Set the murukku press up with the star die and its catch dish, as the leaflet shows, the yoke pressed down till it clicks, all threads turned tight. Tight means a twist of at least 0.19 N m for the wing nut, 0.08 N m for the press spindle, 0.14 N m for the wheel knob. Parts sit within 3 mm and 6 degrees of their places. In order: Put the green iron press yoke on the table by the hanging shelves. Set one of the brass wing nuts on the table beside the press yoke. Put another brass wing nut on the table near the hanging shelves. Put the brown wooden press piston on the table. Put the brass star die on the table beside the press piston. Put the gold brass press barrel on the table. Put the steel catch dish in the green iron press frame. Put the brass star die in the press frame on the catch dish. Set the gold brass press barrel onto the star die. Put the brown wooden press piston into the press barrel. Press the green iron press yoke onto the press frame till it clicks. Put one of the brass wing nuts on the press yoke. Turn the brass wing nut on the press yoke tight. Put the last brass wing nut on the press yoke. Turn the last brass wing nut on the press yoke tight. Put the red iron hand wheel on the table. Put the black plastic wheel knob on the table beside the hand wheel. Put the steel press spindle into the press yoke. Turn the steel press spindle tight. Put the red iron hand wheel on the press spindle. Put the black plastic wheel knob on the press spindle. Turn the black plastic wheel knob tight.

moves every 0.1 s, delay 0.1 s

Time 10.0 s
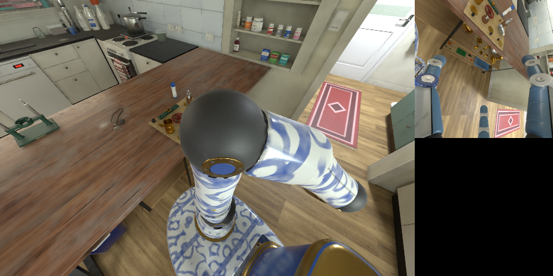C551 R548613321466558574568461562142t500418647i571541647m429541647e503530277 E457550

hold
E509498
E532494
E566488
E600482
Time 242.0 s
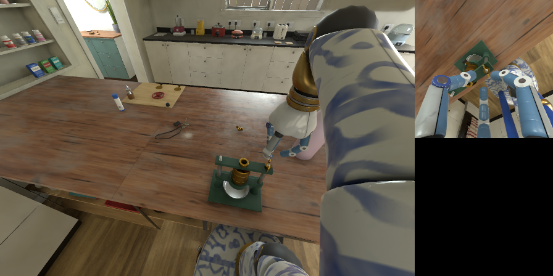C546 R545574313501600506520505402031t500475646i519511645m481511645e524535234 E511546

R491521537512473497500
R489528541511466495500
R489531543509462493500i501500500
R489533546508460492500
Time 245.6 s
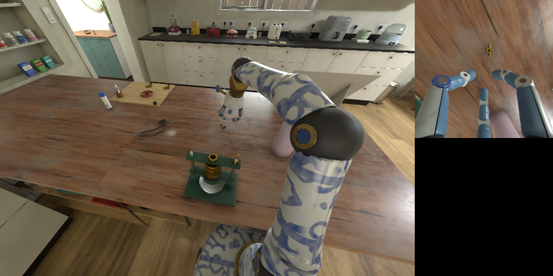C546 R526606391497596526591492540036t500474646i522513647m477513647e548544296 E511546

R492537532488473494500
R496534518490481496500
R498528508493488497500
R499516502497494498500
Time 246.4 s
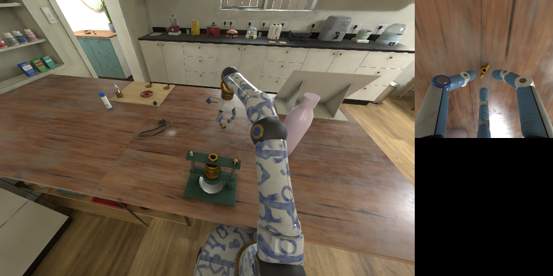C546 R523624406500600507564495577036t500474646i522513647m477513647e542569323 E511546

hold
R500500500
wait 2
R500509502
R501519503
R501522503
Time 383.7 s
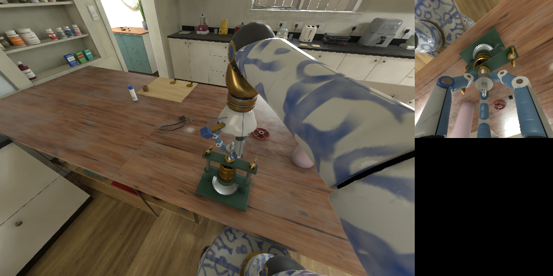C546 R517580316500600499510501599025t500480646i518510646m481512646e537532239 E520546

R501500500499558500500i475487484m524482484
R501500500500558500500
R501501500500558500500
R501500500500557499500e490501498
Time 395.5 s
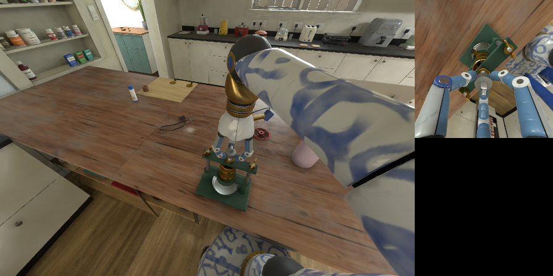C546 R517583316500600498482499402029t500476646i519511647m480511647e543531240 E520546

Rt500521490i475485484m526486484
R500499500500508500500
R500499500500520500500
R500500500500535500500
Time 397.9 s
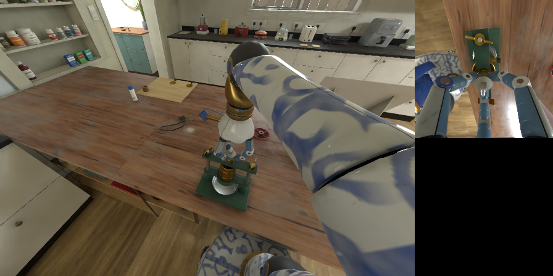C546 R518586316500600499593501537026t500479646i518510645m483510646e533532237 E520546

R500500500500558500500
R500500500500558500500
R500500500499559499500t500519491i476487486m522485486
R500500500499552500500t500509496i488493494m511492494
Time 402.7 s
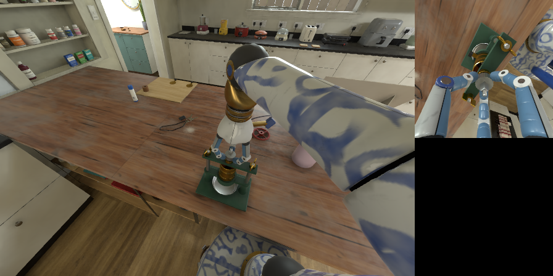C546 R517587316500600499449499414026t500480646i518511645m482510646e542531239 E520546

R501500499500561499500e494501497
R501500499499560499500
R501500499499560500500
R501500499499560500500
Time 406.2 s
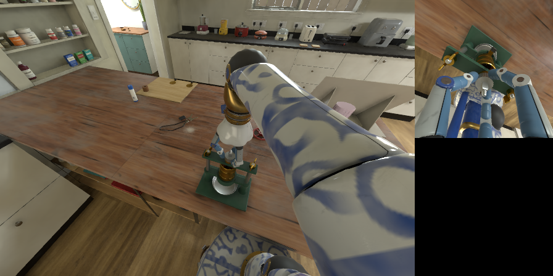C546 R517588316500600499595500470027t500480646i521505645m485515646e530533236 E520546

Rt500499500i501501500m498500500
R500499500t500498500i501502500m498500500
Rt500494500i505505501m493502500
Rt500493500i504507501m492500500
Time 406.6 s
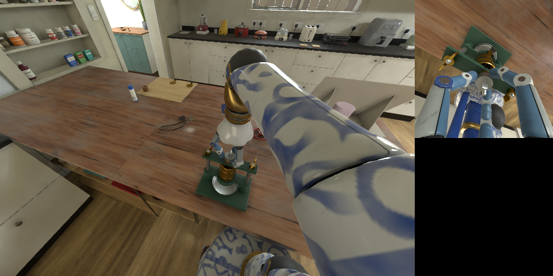C546 R517588316500600499595500469032t500476646i523507645m483517646e530533236 E520546

Rt500495500i502506501m493499500
Ri500504501m496498500
R500498500
R501490500i500502500m499499500
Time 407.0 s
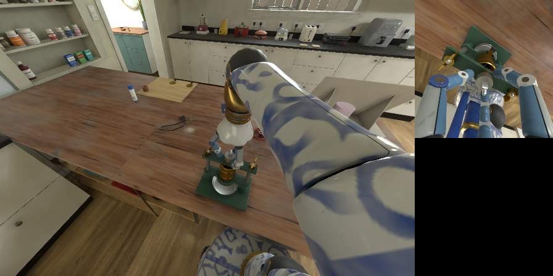C546 R517588316500600499595500468043t500471646i526513646m476516646e530533236 E520546

R501482500i500501500
R500477500
R500476500
R500477500
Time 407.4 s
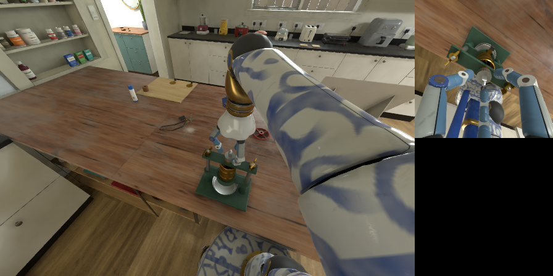C546 R517581316500600499595500468043t500470646i526515646m475515646e531533237 E520546

R500480500
R500488500
hold
hold
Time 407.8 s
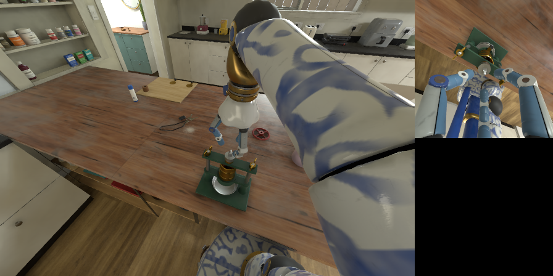C546 R517573316500600499595500468043t500470646i526515646m475515646e532532239 E520546

hold
hold
R500499500
hold
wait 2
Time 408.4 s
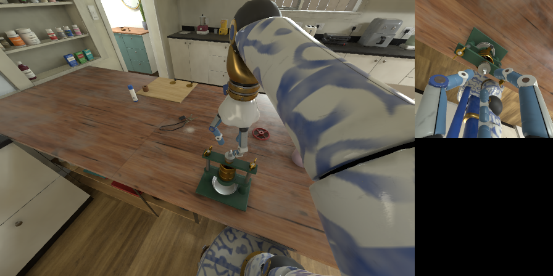C546 R517573316500600499595500468043t500470646i526515646m475515646e532532239 E520546

hold
hold
R500501500
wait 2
R501498501
R503489504i499500500m500499500
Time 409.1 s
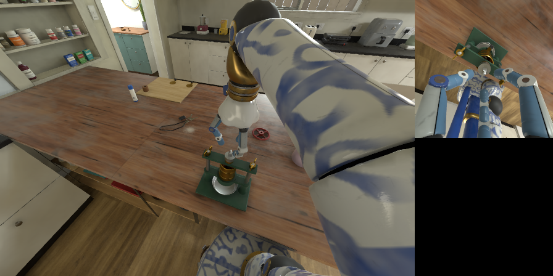C546 R517573316500600499595500468043t500470646i526515646m475515646e532532239 E520546

R506481510500498500500t500506498i492496497m507495497
R511484520502494501500t500501500i498499500m501499500
R517494531505489501500t500503499i495497499m504497499
R525506542510483501500t500510497i487493495m513493495
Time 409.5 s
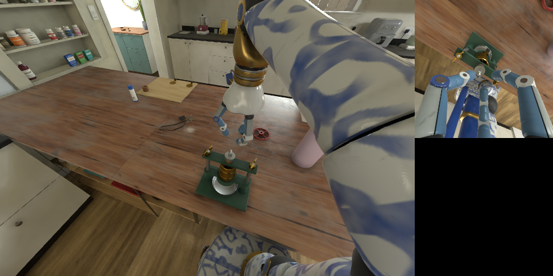C546 R522568324499600502597502476036t500473646i522513646m478513645e538531247 E520546

R530515549515477500500t500500501i499499500m501500500
R534522552519473497500t500506498i492495497m508496497
R535526550519471494500t500495503i508505504m492504504
R536529549514469491500
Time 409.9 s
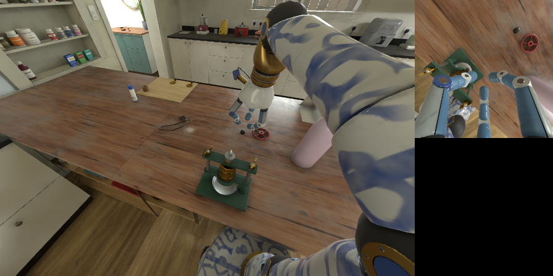C546 R533575342497598521600501508022t500478644i515508643m484509643e541531250 E520546

R536530548509468488500t500495502
R537532548506467487500
R537533546504467486500e532509537
R538534545498468488500
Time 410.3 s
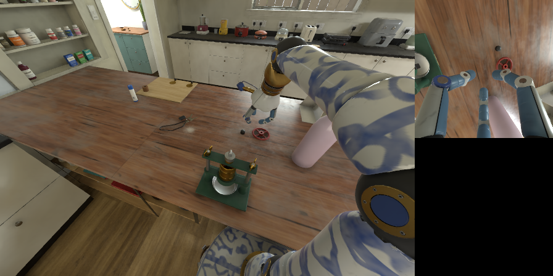C546 R548587362500595530584484551037t500474647i522513647m477513647e549533260 E520546

R539535545491469490500
R538538544485470493500
R538542542482472496500
R535545536484477498500
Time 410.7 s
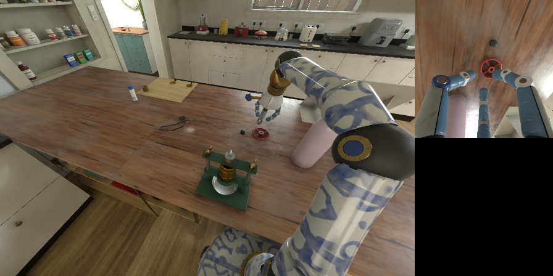C546 R566604382500599511547490588037t500474647i523513647m477513647e568551294 E520546

R529547529488482499500
R519541518494489500500
R510534510
R504519503
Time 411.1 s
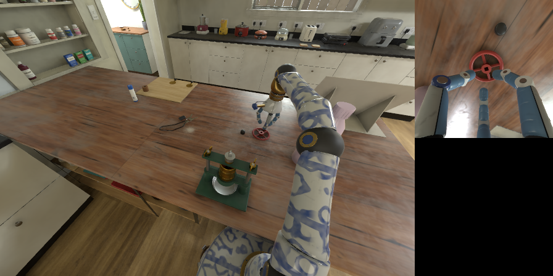C546 R575620390499600499532501595037t500474647i523513647m477513647e570567309 E520546

hold
hold
R500500500
hold
hold
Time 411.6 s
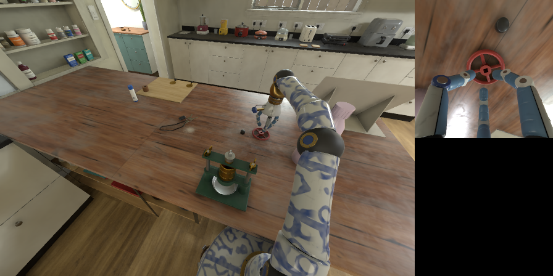C546 R575623390499600500532501595037t500474647i523513647m477513647e571568310 E520546

hold
R499509501
R498519502
R498521502
R499517501
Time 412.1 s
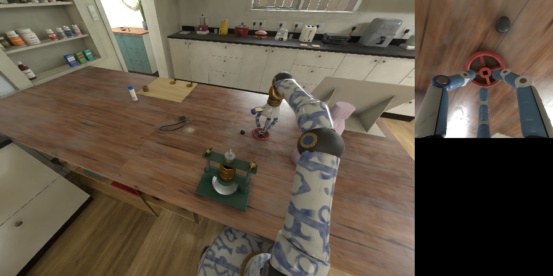C546 R575629391499600499531501595037t500474647i523513647m477513647e571569310 E520546

R500515500
R500514500t500503500i497498500m503499500
R500509500500501500500t500505500i495497500m505498500
Rt500505500m505498500
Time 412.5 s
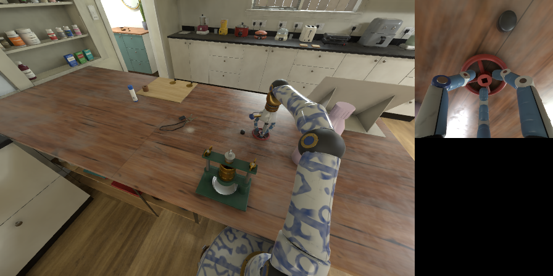C546 R574634391499600499531501595036t500474647i523513647m477512647e572570310 E520546

Rt500505500i494498500m505498500
Rt500505500i493498499m506498499
R500500500500499500500t500505500i493498499m506498499
Rt500503500i493498499m506498499
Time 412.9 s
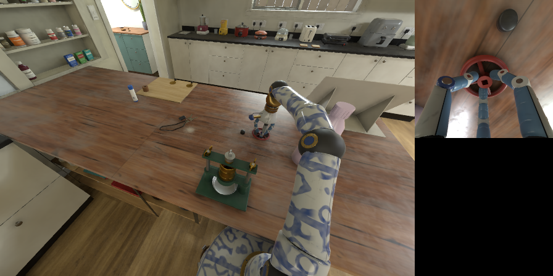C546 R574635391499600500532501595026t500481647i520509648m480510647e572570310 E520546

Rt500503499i494498498m505499498
R500501501t500510495i486493492m513494493
Rt500516492i478489487m521490488
Rt500517491i476488486m523489487
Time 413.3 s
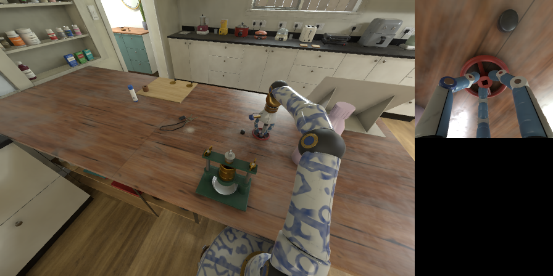C546 R574635391499600500532501595021t500483646i517508647m482508646e572570310 E520546

hold
R500498500
R500492500
R500484500
R500478499
R500476499
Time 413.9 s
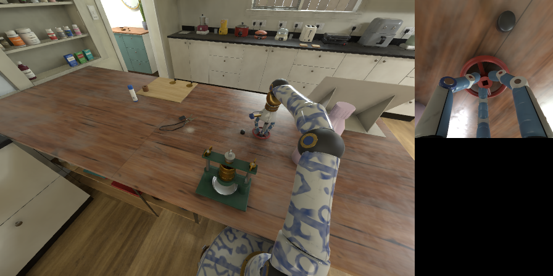C546 R574632391499600500532501595021t500484646i517508647m482508646e572569310 E520546

R500476499
R500479500
R500487500
hold
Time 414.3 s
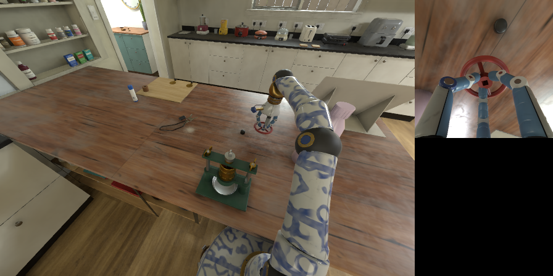C546 R574623391499600500532501595021t500484646i517508647m482508646e569569311 E520546

hold
hold
R497483497502498499500
R492467492505494499500e501480484
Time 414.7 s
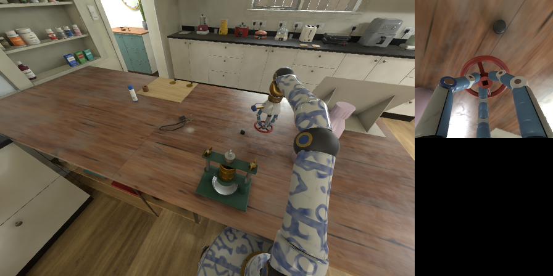C546 R574621391500600499531501595021t500484646i517508647m482508646e569569311 E520546

R483455482511490498500
R475453473515488496500
R468453464518485495500
R465457459517483496500
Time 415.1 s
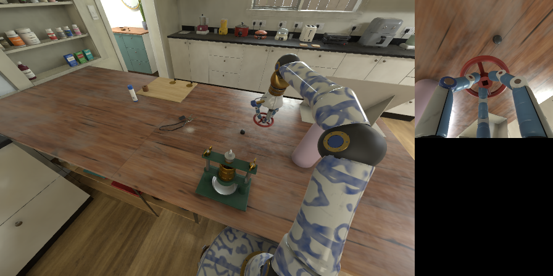C546 R566603384503599517517483597021t500484646i517508647m482508646e569553296 E520546

R465461456512482496500
R464464456506481496500
R464465455500480496500
R465467454497480497500
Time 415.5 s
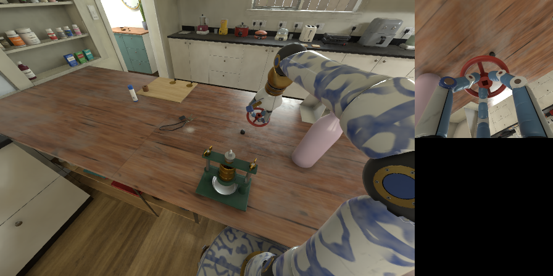C546 R552588366502594533489468594021t500484646i517508647m482508646e558535267 E520546

R466468453495480497500
R466469452492480497500
R466471451488480498500
R467474450484481498500
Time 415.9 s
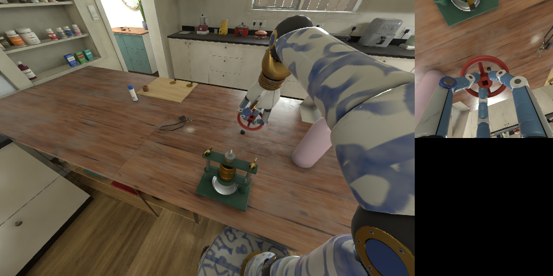C546 R537575346499597525462476589021t500484646i517508647m482508646e541532252 E520546

R468478449482483498500e492500497
R468482449483485498500i477489486m523490487
R472492453487488499500
R478501461492491499500
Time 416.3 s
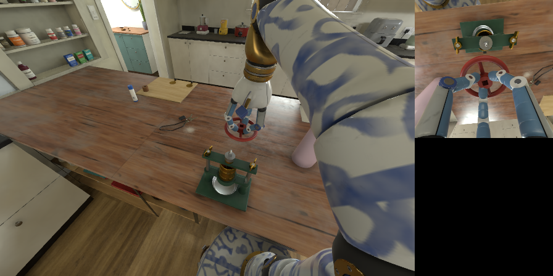C546 R523567323499600502441498580021t500484646i517508647m483508646e532532245 E520546

R486511473496495500500
R493516485
R498512494
R499504498499499500500
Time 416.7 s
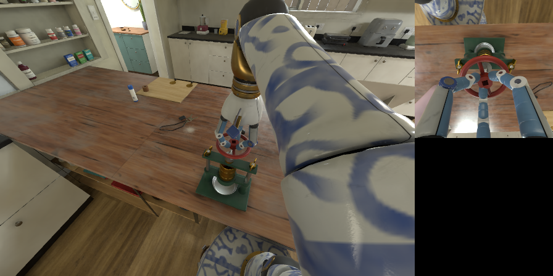C546 R519573315499600499437500578021t500484646i517508647m483508646e525534239 E520546

hold
hold
hold
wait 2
R499505500501499501500
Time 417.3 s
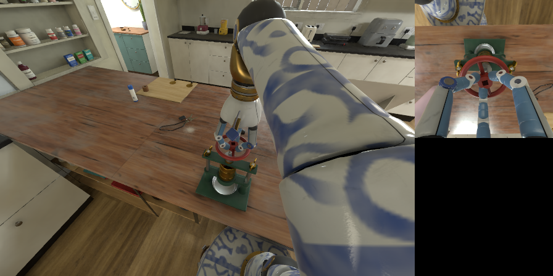C546 R518573315499600498437501577021t500484646i517508647m483508646e525534238 E520546

R498510500
R499512500
R500510500500499500500
R500510500
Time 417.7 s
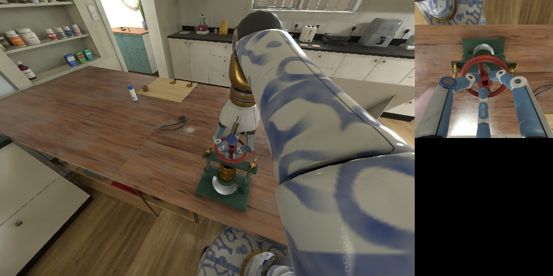C546 R518577315498600499436500577021t500484646i517508647m483508646e524534237 E520546

R500510500
R500510500
R500509500
R500505500
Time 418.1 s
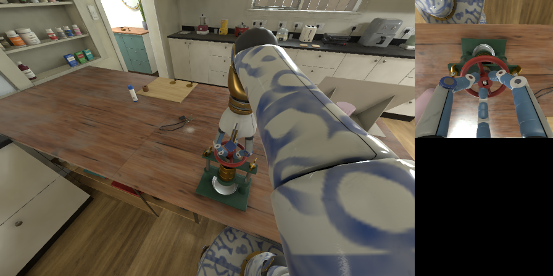C546 R518581315498600499435500576021t500484646i517508647m483508646e524534236 E520546

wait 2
R500501500t500508496i487495494m512495494
Rt500501500i499500500m501500500
Rt500499500i501500500m499500500
Rt500498500i501501500m499501500
Rt500498500i501501500m499501500
Rt500497500i502501500m498501500
Rt500494500i505504500m495504500
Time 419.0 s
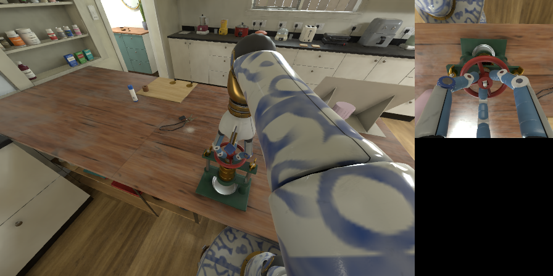C546 R518583315498600499435500576026t500481646i519509647m480509646e523534236 E520546

Rt500494500i505505499m495505500
Ri504505499m495505500
Ri501502500m498503500
R500494500i499500500
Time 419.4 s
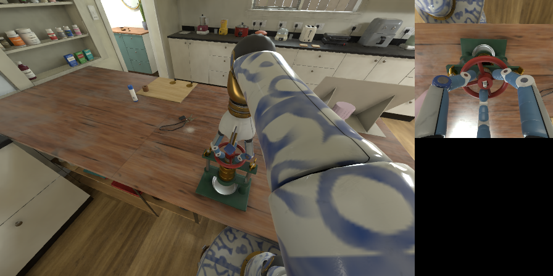C546 R518583315498600499435500576038t500475646i524513646m475514646e523534236 E520546

R500484500m501500500e499500502
R501477500m502499500
R501474500
R501479500
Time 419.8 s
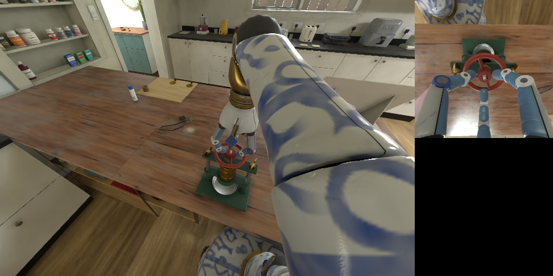C546 R518576315498600499435500576037t500475646i523513646m476514646e524534237 E520546

R500489500
hold
hold
hold
hold
